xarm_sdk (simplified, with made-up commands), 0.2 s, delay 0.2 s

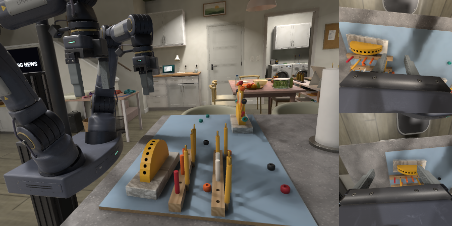R 340 -288 306, 0 0 -100, 0 100 0, 110. L 401 -42 258, 4 0 -100, 1 100 0, 45. Base. Camera 648 -762 361, -23 94 -25, 97 22 -7
right.set_servo_cartesian([340.4, -287.5, 305.7, 179.9, -0.1, 180.0])
right.set_gripper_position(850)
left.set_servo_cartesian([401.0, -41.8, 257.9, 179.9, 2.4, 179.6])
left.set_gripper_position(351)
base.move(0.0, 0.0, 0.0)

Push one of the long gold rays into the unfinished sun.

right.set_servo_cartesian([340.4, -287.7, 305.6, 179.9, -0.1, 180.0])
left.set_servo_cartesian([483.4, -73.6, 212.7, 180.1, 5.7, 178.7])
left.set_gripper_position(231)
